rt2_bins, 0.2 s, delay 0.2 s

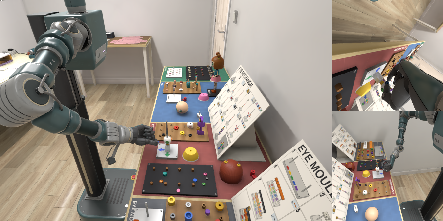R 374 -213 59, 96 6 -26, -18 87 -45, 2, tips 18 33 106, 19 58 108, 7 44 67, -10 42 60, -21 41 54. Base. Camera 473 -872 615, -8 85 -52, 100 8 -4

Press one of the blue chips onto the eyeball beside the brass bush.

0 130 131 129 134 110 122 255 128 128 128 128 128 128 128 128 128 128 128 128 128 128 128 128 128 128
